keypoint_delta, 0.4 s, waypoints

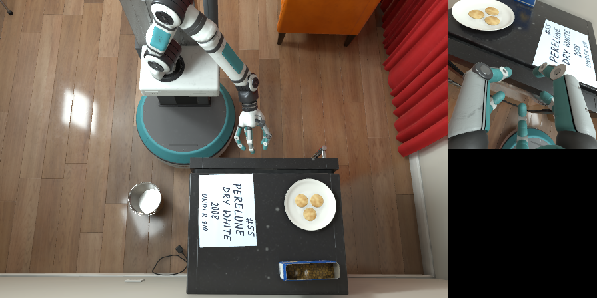R 121 1395 383, 15 60 -78, -82 52 24, 71, tips 0 -43 147, 41 -13 147, 25 35 146, -26 35 146, -41 -13 146. Camera 2324, 0 97 26, 100 0 0

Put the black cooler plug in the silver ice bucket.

R390463420482499489470492499t500500500i501499499m500500500r500500500l500500500
